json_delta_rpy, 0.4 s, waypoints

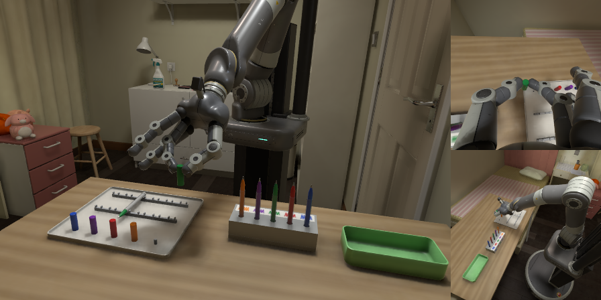R 664 95 184, 77 5 -64, 11 -99 5, 8, tips 0 -18 175, 30 95 176, 0 14 177, -30 99 175. Camera 1128 423 406, -85 -42 -32, -45 89 2

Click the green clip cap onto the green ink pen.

{"arm": {"position": {"x": -51.5, "y": 75.3, "z": 19.6}, "rotation": {"roll": -0.3, "pitch": 0.2, "yaw": 26.1}, "grip": 0.00, "thumb": {"thumb_x": 0.0, "thumb_y": 9.4, "thumb_z": -3.4}, "index": {"index_x": 0.0, "index_y": -0.1, "index_z": 0.1}, "middle": {"middle_x": 0.0, "middle_y": -14.6, "middle_z": -5.7}, "ring": {"ring_x": 0.0, "ring_y": -0.1, "ring_z": 0.1}}}
